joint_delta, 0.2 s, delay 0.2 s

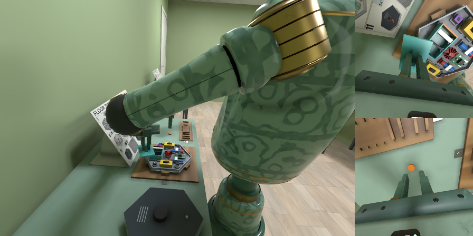R joints 58 44 -85 80 90 -79 41, 459 -296 69, 0 0 -100, -35 94 0, 26. L joints 62 16 -88 84 90 -97 52, 423 43 107, 1 0 -100, -74 -67 -1, 13. Torso joints 453. Base. Camera 81 569 512, 33 -86 -38, -92 -38 6

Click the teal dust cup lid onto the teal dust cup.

R475482504443483538452500 L479397480424466513320487 B500500500
